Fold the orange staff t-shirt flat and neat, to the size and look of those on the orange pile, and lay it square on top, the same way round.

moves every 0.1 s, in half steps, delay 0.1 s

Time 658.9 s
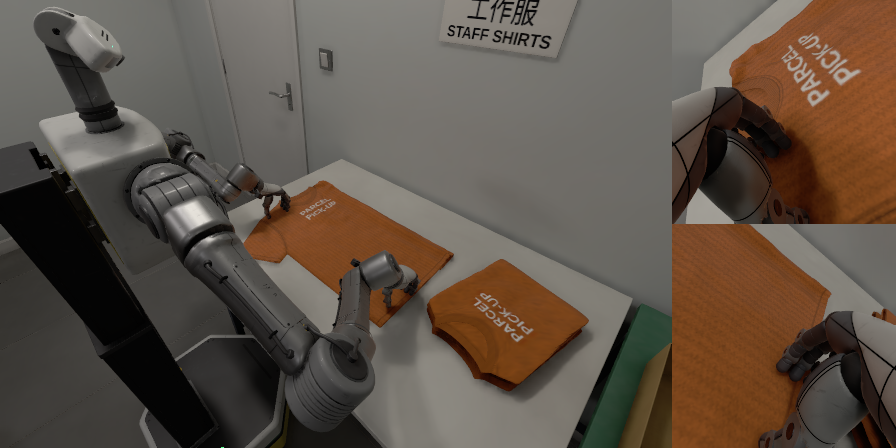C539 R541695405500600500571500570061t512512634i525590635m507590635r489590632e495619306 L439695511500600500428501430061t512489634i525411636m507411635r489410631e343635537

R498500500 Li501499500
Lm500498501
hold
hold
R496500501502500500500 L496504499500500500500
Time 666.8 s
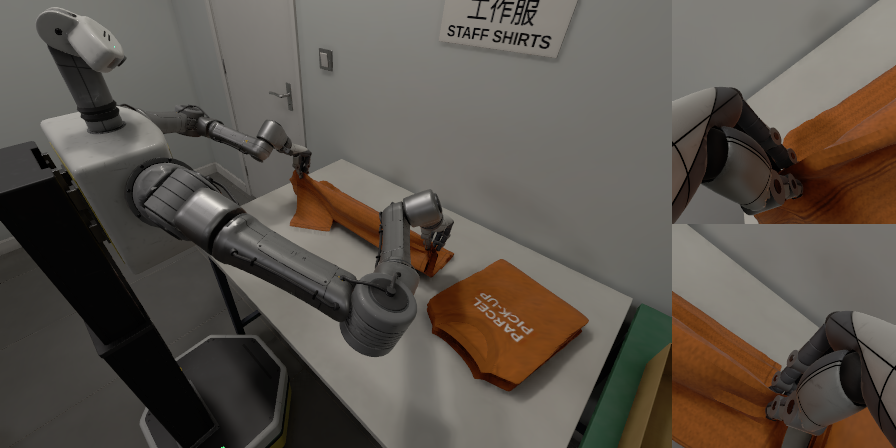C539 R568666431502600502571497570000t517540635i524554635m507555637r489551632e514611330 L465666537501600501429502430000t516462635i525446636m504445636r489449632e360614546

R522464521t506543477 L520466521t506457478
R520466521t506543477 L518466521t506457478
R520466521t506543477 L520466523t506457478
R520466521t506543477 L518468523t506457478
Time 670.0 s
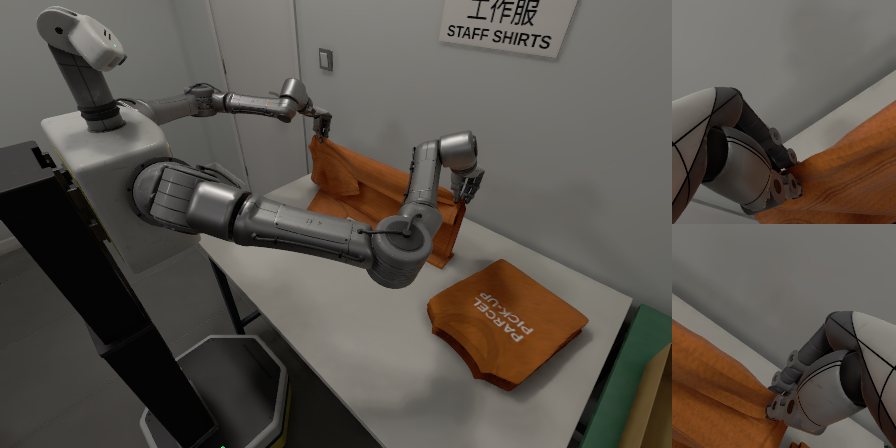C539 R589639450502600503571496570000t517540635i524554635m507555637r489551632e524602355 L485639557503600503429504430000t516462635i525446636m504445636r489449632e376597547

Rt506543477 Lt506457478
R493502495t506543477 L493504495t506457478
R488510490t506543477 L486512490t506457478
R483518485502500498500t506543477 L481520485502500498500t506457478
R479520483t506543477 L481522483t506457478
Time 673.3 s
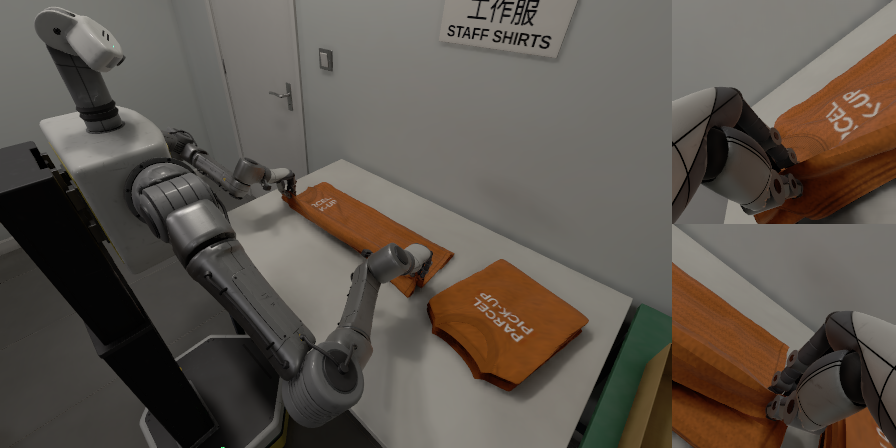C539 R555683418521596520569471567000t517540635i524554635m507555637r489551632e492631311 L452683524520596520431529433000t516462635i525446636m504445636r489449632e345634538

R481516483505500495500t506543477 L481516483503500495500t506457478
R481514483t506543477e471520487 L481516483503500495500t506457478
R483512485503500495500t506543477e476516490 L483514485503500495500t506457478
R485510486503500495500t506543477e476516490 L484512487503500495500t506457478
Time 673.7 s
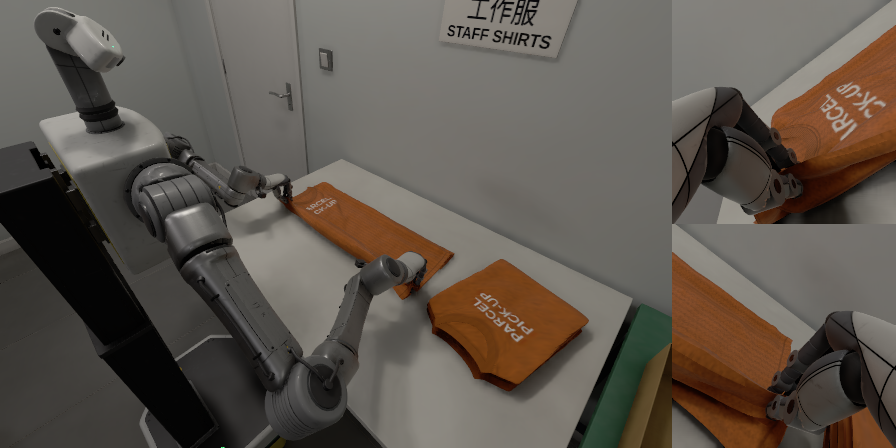C539 R552687414523595523568468566000t517540635i524554635m507555637r489551632e486636308 L449687521524595523432533434000t516462635i525446636m504445636r489449632e342638535

R485512486503500495500t506543477e472518493 L484510489504500497500t506457478e493506493
R485510486503500495500t506543477 L484510487504500497500t506457478e493506493
R486508488504500497500t506543477 L486510488504500497500t506457478e493508493
R486506488504500497500t506543477 L486510490503500495500t506457478e492512491
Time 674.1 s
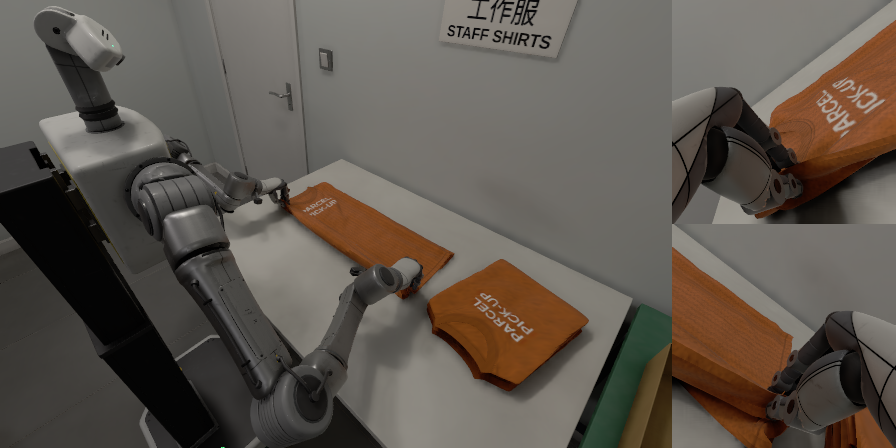C539 R549689412526593525567464565000t517540635i524554635m507555637r489551632e480639305 L446689518526593525433536435000t516462635i525446636m504445636r489449632e340640533

R486506490504500497500t506543477 L488506492t506457478
R488506492t506543477 L488506492504500497500t506457478
R490506491501500496500t506543477 L488504492504500497500t506457478
R490504491503500495500t506543477 L488504492t506457478
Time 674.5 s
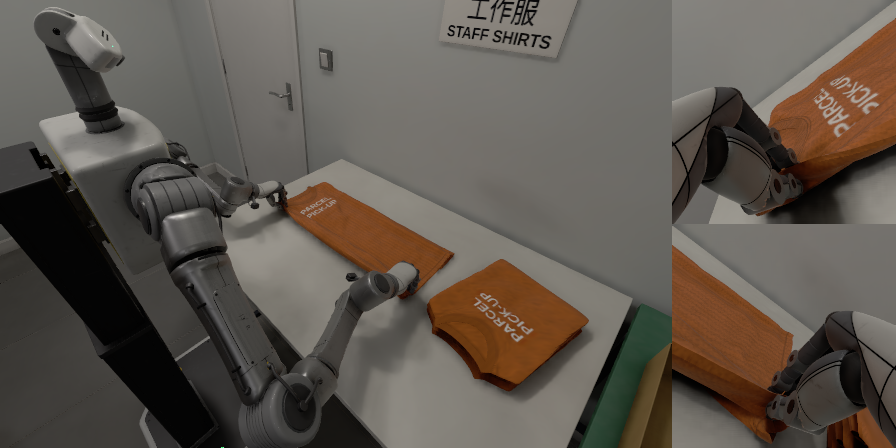C539 R547691410527592527566462564000t517540635i524554635m507555637r489551632e475642304 L444691517528592527434539436000t516462635i525446636m504445636r489449632e338642532

R490502491t506543477 L491504493502500498500t506457478
R491502493502500498500t506543477 L491504493502500498500t506457478
R493502495502500498500t506543477 L491502493502500498500t506457478
R493502495t506543477 L493502495502500498500t506457478
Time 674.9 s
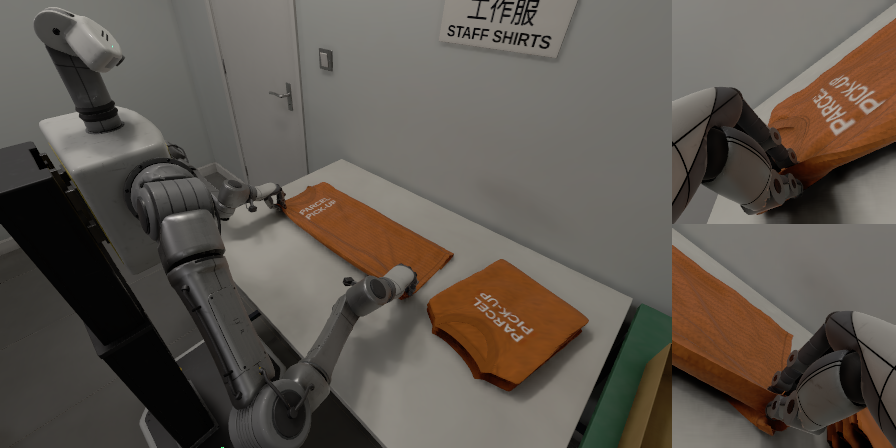C539 R546692408529591528565459564000t517540635i524554635m507555637r489551632e471644303 L442692515529591528434541436000t516462635i525446636m504445636r489449632e337643531

R495500495502500498500t506543477 L495500497t506457478
Rt506543477 Lt506457478
Rt506543477 Lt506457478
Rt506543477 Lt506457478
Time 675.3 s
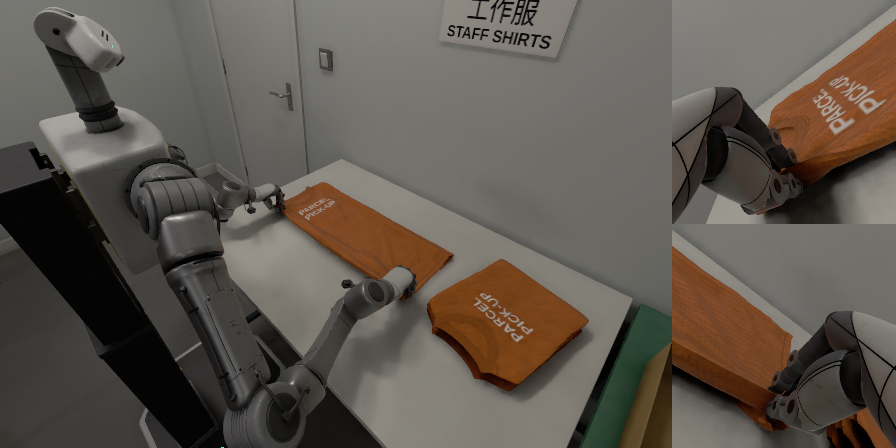C539 R545692408530591529565458563000t517540635i524554635m507555637r489551632e469645303 L442692515530591529435542437000t516462635i525446636m504445636r489449632e336644530

Rt506543477 Lt506457478
Rt506543477 Lt506457478
R498496500t506543477 L498496500502500500500t506457478
R501492504502500498500t506543477 L500494502502500498500t506457478
R505490507504500497500t506543477 L503492506502500498500t506457478
R508488509505500495500t506543477 L505492507502500498500t506457478
R508484509505500495500t506543477 L508490509504500497500t506457478
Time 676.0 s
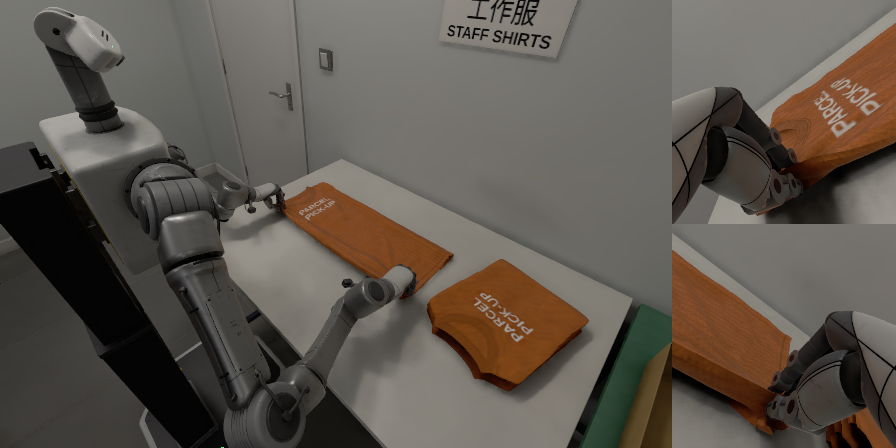C539 R546691409531590530565457563000t517540635i524554635m507555637r489551632e469646304 L442691515531590530435543437000t516462635i525446636m504445636r489449632e336644530

R508482511505500493500t506543477 L508488509503500495500t506457478
R510480512507500493500t506543477 L508486511503500495500t506457478e509492507
R513480516507500493500t506543477 L508484511503500495500t506457478
R515476516507500493500t506543477 L510482512503500495500t506457478
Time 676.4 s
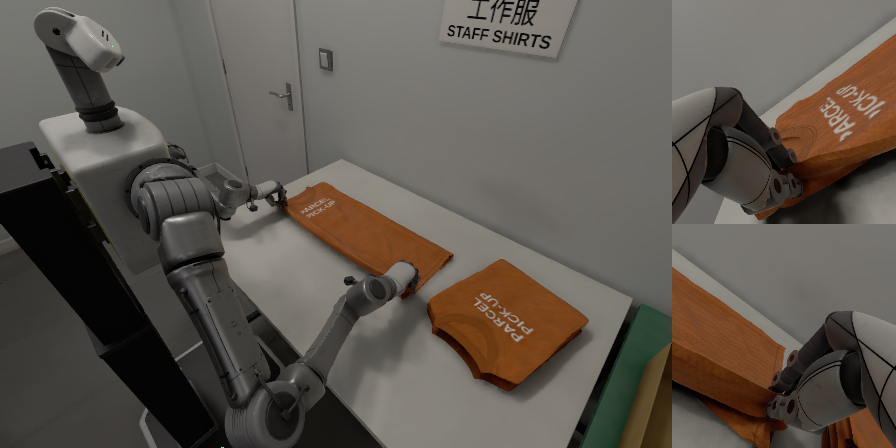C539 R548688411535587534563452561000t517540635i524554635m507555637r489551632e468649306 L445689517533589532436545438000t517461635i525446636m504445636r489449632e337643531

R517474517507500493500t506543477 L513482514505500495500t506457478
R517474517509500492500t506543477 L515480516t506457478
R518474519509500490500t506543477 L515480516505500495500t506457478
R520472521509500490500t506543477 L515478516t506457478
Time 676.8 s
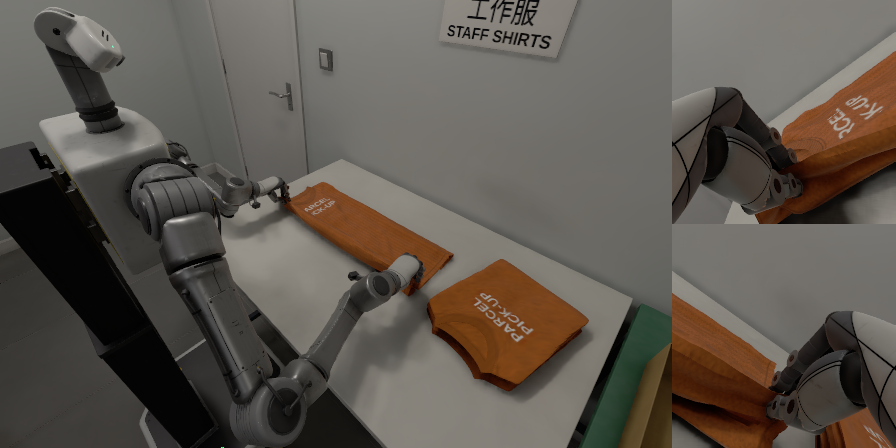C539 R552683415539584538560446558000t517540635i524554635m507555637r489551632e468652309 L448685520535587534437549439000t517461635i525446636m504445636r489449632e339642532

R520470521507502493500t506543477 L513478516503500495500t506458478
R520470521507502493500t506542477 L515478516503500495500t506458478e514486510
R520472521507500493500t506542477 L515478516505500495500t506458478
R520472521507500493500t506542477 L515476516505500495500t506458478
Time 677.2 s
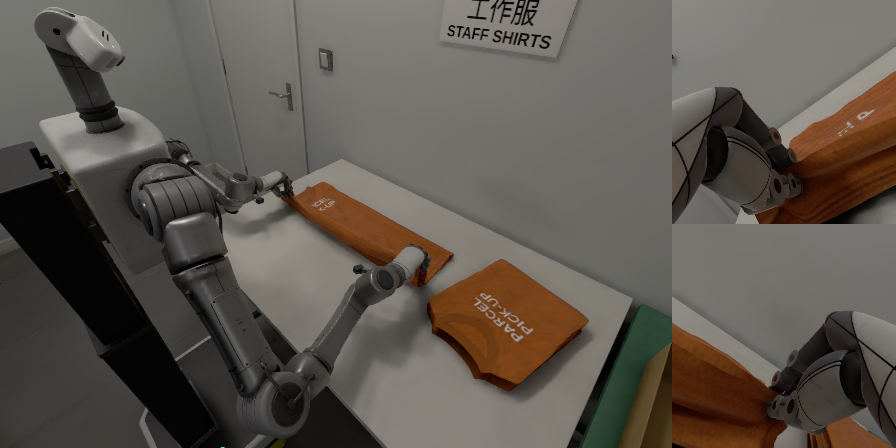C539 R557677420544579542557439555000t517540635i524554635m507555637r489551632e469655314 L451681524538585536439552441000t517461635i525446636m504445636r489449632e340640533

R519472519507500493500t506542477 L513478514t506458478
R517474517507500493500t506542477 L513478514504500497500t506458478
R515474518507500493500t506542477 L513480514503500495500t506458478
R515476516505500495500t506542477 L510482512t506458478
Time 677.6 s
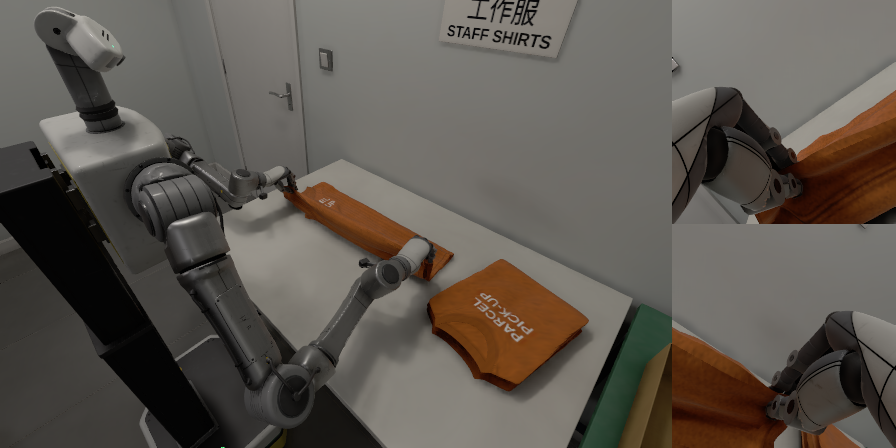C539 R561672424547575546554434552000t517540635i524554635m507555637r489551632e471657319 L455677527539583539440555442000t517461635i525446636m504445636r489449632e342638535

R513480514503500495500t506542477 L508484511502500498500t506458478
R508484511503500495500t506542477 L505488507t506458478
R503492504t506542477 Lt506458478
Rt506542477 Lt506458478
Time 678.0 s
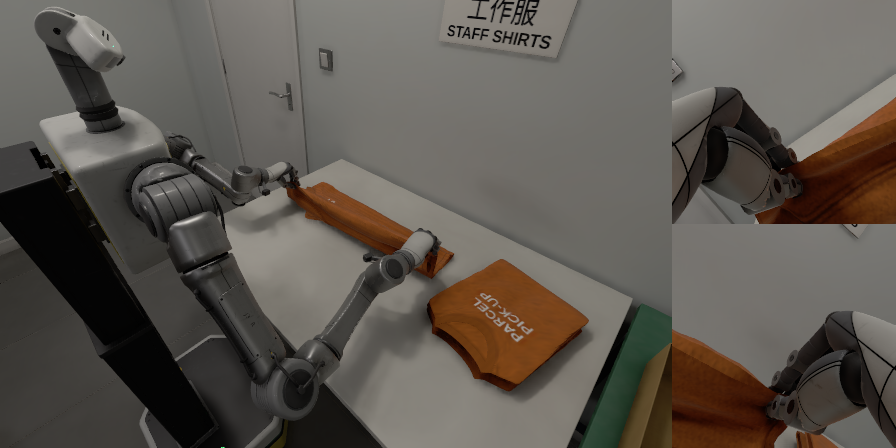C539 R564668427549572548552431550000t517541635i524554635m507555637r489551632e473659323 L457674529541582540441557443000t517461635i525446636m504445636r489449632e343637536

Rt506542477 Lt506458478
Rt506542477 Lt506458478
Rt506542477 L498498500t506458478
Rt506542477 Lt506458478
Rt506542477 Lt506458478
Rt506542477 Lt506458478
Rt506542477 Lt506458478
Rt506542477 Lt506458478
R500500502t506542477 Lt506458478
R503506506t506542477 L498500498t506458478
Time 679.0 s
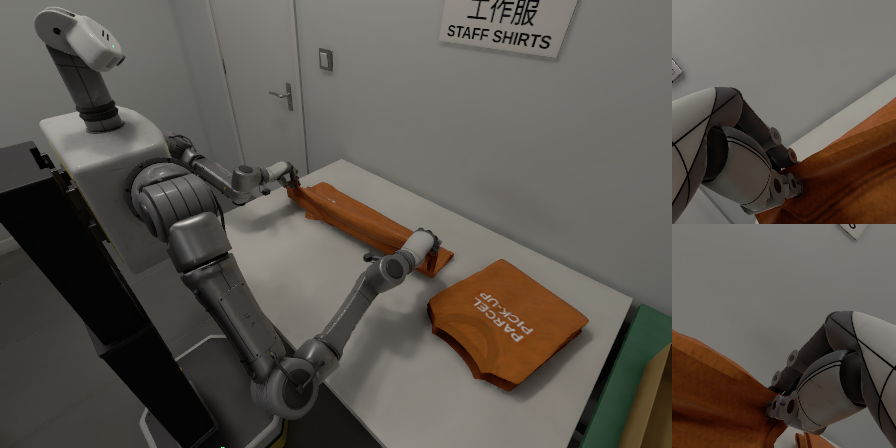C539 R565668427550572549552430550000t517541635i524554635m507555637r489551632e472659323 L457674530541582540441557443000t517461635i525446636m504445636r489449632e343637536

R505512507t506542477 L498502498t506458478
R505516505t506542477 L498504498t506458478
R505518505t506542477 L498504500t506458478
R503518506t506542477 L498504500502500500500t506458478
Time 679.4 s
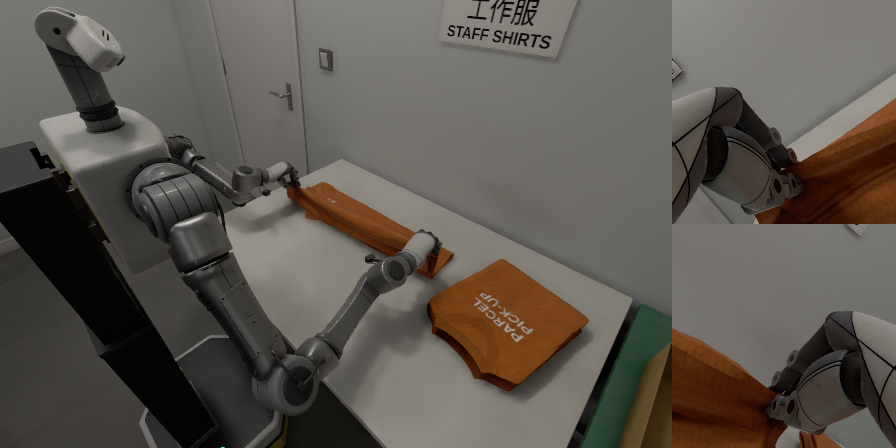C539 R566671429550572549552430550000t517541635i524554635m507555637r489551632e472661325 L457674529541582540441557443000t517461635i525446636m504445636r489449632e343638535

R503518504t506542477 L498504498t506458478
R500516502t506542477 L498506498t506458478
R500516502t506542477 L498506498t506458478e504500501
R500514502t506542477 L498506498t506458478e504500501
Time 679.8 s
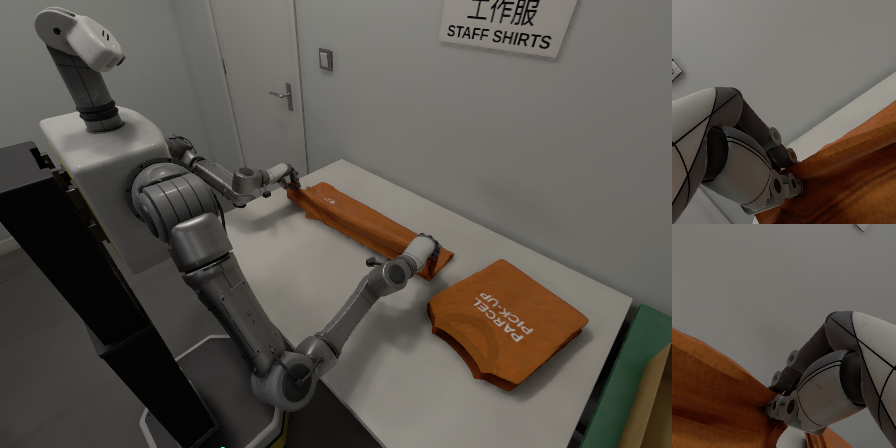C539 R567676430550572549552430550000t517541635i524554635m507555637r489551632e471663328 L457676529541582541441558443000t517461635i525446636m504445636r489449632e343638535

R498512500498500500500t506542477 L496506499t506458478e502500500
R495508497t506542477 L495508497t506458478e500502498
R490508491t506542477 L493508495t506458478
R485506484t506542477 L488508492t506458478
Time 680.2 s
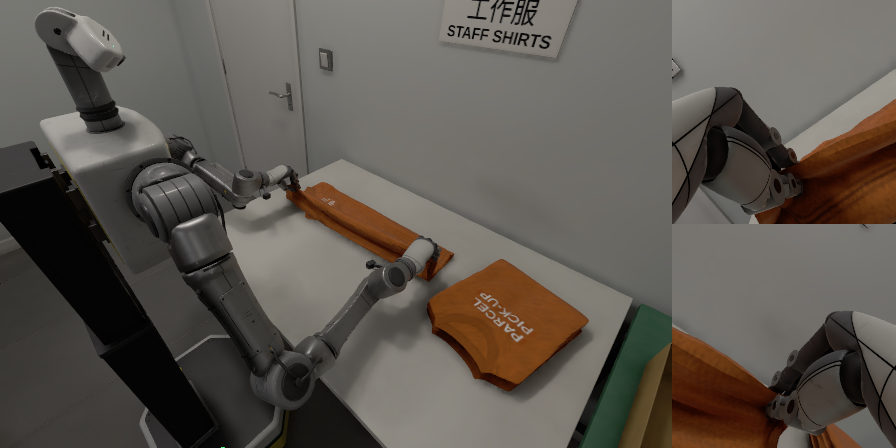C539 R567678429550572548552431550000t517541635i524554635m507555637r489551632e470664329 L457678529541582540441558443000t517461635i525446636m504445636r489449632e344638535

R481504481t506542477 L486508488498500500500t506458478
R478504477t506542477 L483510485t506458478
R476506476t506542477 L483510485t506458478
R473506474t506542477 L481510485t506458478
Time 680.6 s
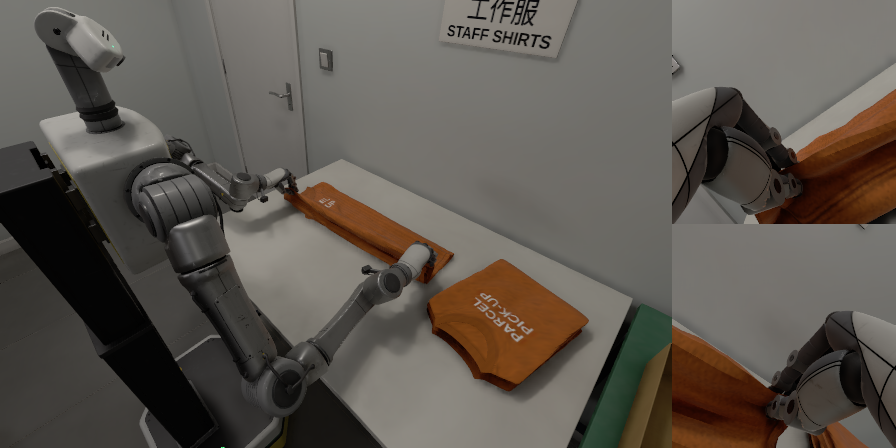C539 R563680425550572548552431550000t517541635i524554635m507555637r489551632e466665326 L454680526541582540441557443000t517461635i525446636m504445636r489449632e342640534

R476506476t506542477 L483508485498500502500t506458478
R476504480498500502500t506542477 L483508485t506458478
R478506479497500505500t506542477 L485510486496500503500t506458478e498502498
R478506479495498505500t506542477 L486510488496500503500t506458478e498500500
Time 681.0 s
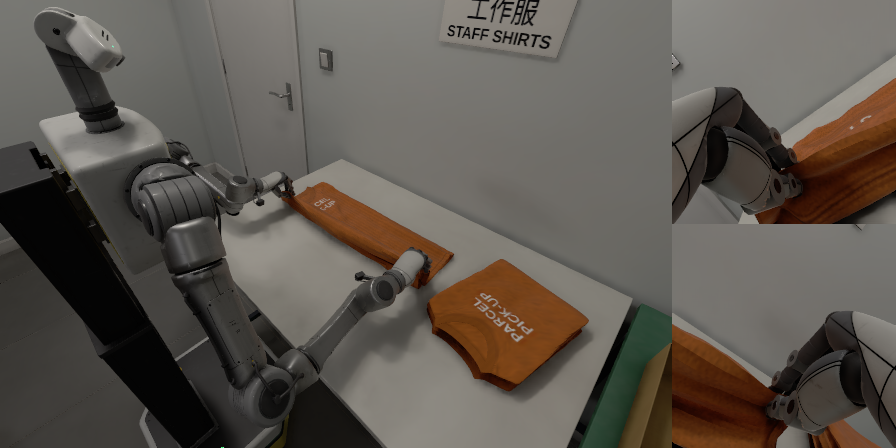C539 R558681421549573547553432551000t517540635i524554635m507555637r489551632e461665322 L451682523540583539440556442000t517461635i525446636m504445636r489449632e340642532

R479506481495500505500t506542477 L486508488497500505500t506458478e498500498
R479506481495500505500t506542477 L486508488t506458478e495504497
R479506481495500505500t506542477 L486508488496500503500t506458478e495504497
R481508481495500505500t506542477 L486508488496500503500t506458478e495504497
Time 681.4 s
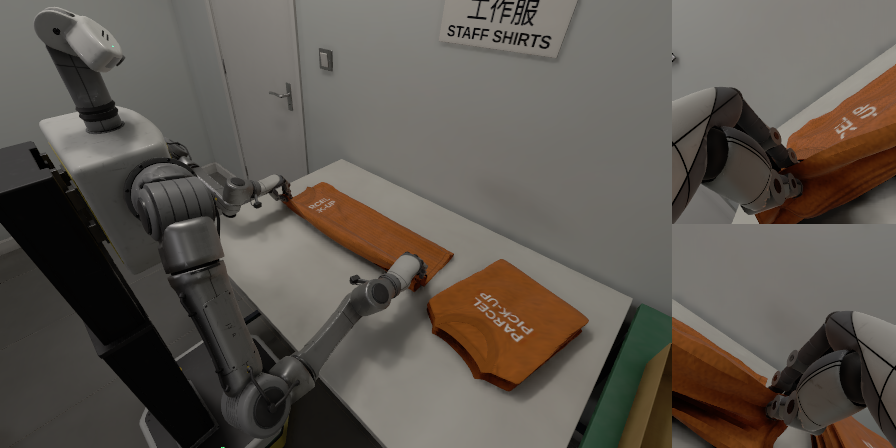C539 R554683417546577545555436553000t517540635i524554635m507555637r489551632e460662317 L449684521538585537439553441000t517461635i525446636m504445636r489449632e339642532

R483506485495500505500t506542477 L486508488497500505500t506458478e495502497
R483508485495500505500t506542477 L486510490497500505500t506458478e497502496
R484510487493500507500t506542477e514474475 L488510490496500503500t506458478
R485510486491498508500t506542477 L488510490496500503500t506458478
